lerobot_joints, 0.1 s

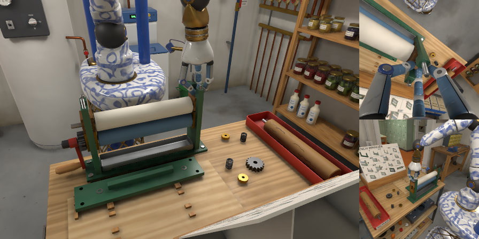R joints 22 20 53 114 -14 51 -56, 422 181 211, 1 10 -99, -6 99 10, 2, tips 0 -18 144, 4 2 147, -5 1 147. Torso joints 584. Base. Camera 987 -125 519, -77 34 -54, 39 92 2
{"j1.pos": 21.8, "j2.pos": 19.5, "j3.pos": 53.2, "j4.pos": 113.8, "j5.pos": -14.0, "j6.pos": 51.4, "j7.pos": -55.6, "grip.pos": 2, "thumb_x.pos": 0.0, "thumb_y.pos": -17.9, "thumb_z.pos": 144.4, "index_x.pos": 4.0, "index_y.pos": 2.3, "index_z.pos": 146.7, "middle_x.pos": -4.9, "middle_y.pos": 0.8, "middle_z.pos": 146.9, "t1.pos": 584.4, "forward.pos": 0.0, "left.pos": 0.0, "turn_left.pos": 0.0}

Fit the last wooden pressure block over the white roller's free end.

{"j1.pos": 21.7, "j2.pos": 19.8, "j3.pos": 53.0, "j4.pos": 113.9, "j5.pos": -14.2, "j6.pos": 51.2, "j7.pos": -55.6, "grip.pos": 23, "thumb_x.pos": 0.0, "thumb_y.pos": -1.9, "thumb_z.pos": 135.4, "index_x.pos": -26.0, "index_y.pos": -14.7, "index_z.pos": 118.7, "middle_x.pos": 26.1, "middle_y.pos": -15.1, "middle_z.pos": 117.9, "t1.pos": 584.1, "forward.pos": 0.0, "left.pos": -0.2, "turn_left.pos": 0.0}
